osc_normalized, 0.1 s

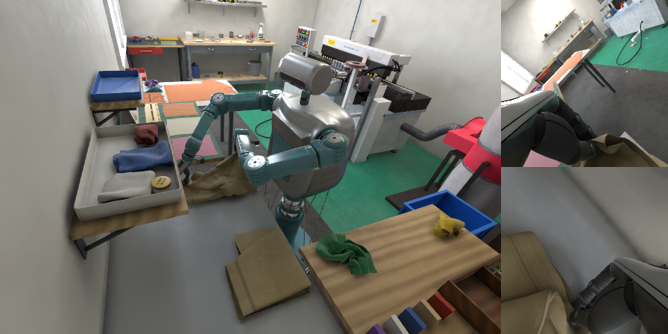R 587 -181 20, -15 -2 -99, 97 17 -15, 0, tips 15 36 125, 21 49 125, 3 46 124. L 269 -243 128, -3 -17 -99, 16 97 -17, 0, tips 15 -36 126, 21 -48 125, 5 -48 126. Base. Camera 683 816 860, -35 -73 -59, -92 38 7

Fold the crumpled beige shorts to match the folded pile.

[0.000, 0.000, 0.000, 0.000, 0.000, 0.000, 1.00, 0.000, 0.000, 0.000, 0.000, 0.000, 0.000, 0.000, 0.000, 0.000, -0.009, -0.046, -0.081, -0.002, 0.000, 0.017, 1.00, 0.000, 0.000, 0.000, 0.000, 0.000, 0.000, 0.000, 0.000, 0.000, 0.000, 0.000, 0.000]
